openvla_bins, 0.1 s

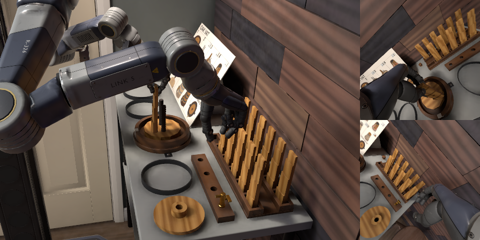R 83 28 817, -3 87 50, 84 -25 48, 26, tips 15 26 124, 24 67 125, 6 67 125, -10 40 66, -21 39 59. L -74 -97 1176, -1 87 50, -97 11 -20, 5, tips 15 -37 124, 24 -56 125, 6 -56 125, -10 -43 56, -22 -41 51. Base. Camera 703, 3 -87 -50

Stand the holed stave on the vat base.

128 128 128 128 128 128 68 128 128 128 128 128 128 128 128 128 128 128 128 128 128 128 115 126 134 130 132 121 0 128 128 128 128 128 128 128 128 128 128 128 128 128 128 128 128 128 128
